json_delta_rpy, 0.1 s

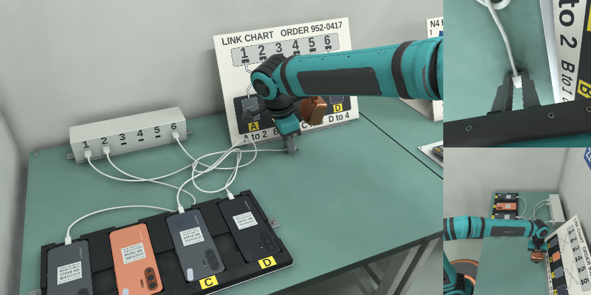R 607 144 836, -1 -30 -95, 100 -6 0, 15. Camera -71 547 1433, 75 -23 -62, -30 -96 0

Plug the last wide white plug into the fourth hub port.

{"arm": {"position": {"x": 1.2, "y": 2.0, "z": 13.9}, "rotation": {"roll": 0.0, "pitch": 0.0, "yaw": 2.0}, "grip": 0.00}}
